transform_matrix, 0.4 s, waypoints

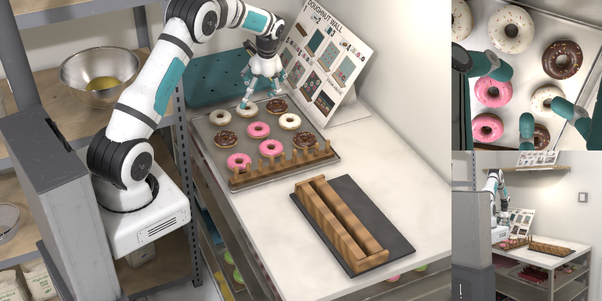R 673 286 128, 3 14 -99, 61 -78 -9, 54, tips 0 -35 136, 113 -37 129, 21 29 137, -20 28 136, -113 -37 129. Base. Camera -220 -873 1146, 40 63 -66, 83 -56 -3
matrix: 0.789 0.614 0.034 0.673 0.604 -0.784 0.145 0.286 0.115 -0.094 -0.989 0.128; gripper: 0.054; thumb: 0.000 -0.035 0.136; index: 0.113 -0.037 0.129; middle: 0.021 0.029 0.137; ring: -0.020 0.028 0.136; little: -0.113 -0.037 0.129
base: 0.000 0.000 0.000

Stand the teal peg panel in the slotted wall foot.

matrix: 0.971 0.232 0.057 0.681 0.212 -0.947 0.242 0.350 0.110 -0.223 -0.969 0.123; middle: 0.021 0.029 0.136; little: -0.113 -0.036 0.129
